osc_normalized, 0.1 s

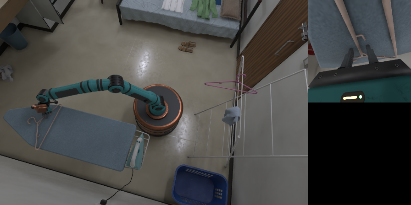R 533 -877 895, 50 -24 -83, 43 90 0, 38. Camera 750 101 2223, -39 -8 -92, -25 97 2

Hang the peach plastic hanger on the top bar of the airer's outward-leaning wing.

[-0.003, -0.001, 0.000, 0.000, 0.000, 0.000, 0.32]
